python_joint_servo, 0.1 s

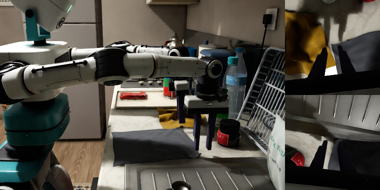R joints 104 17 -118 44 -63 84 110, 627 -216 41, -1 0 -100, -100 -4 1, 30. L joints 96 -3 -91 43 91 -90 -137, 599 3 49, 8 1 -100, -5 -100 -1, 30. Torso joints 334. Base. Camera 389 -973 446, 5 96 -29, 100 -5 0
right.servo_j([1.816, 0.290, -2.058, 0.766, -1.106, 1.473, 1.922])
right.gripper.move(0.030)
left.servo_j([1.668, -0.055, -1.583, 0.754, 1.584, -1.577, -2.386])
left.gripper.move(0.030)
torso.move(0.334)
base.move(0.000, 0.000, 0.000)

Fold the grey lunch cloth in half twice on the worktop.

right.servo_j([1.850, 0.290, -2.049, 0.763, -1.101, 1.510, 1.922])
left.servo_j([1.689, -0.062, -1.566, 0.736, 1.591, -1.606, -2.290])
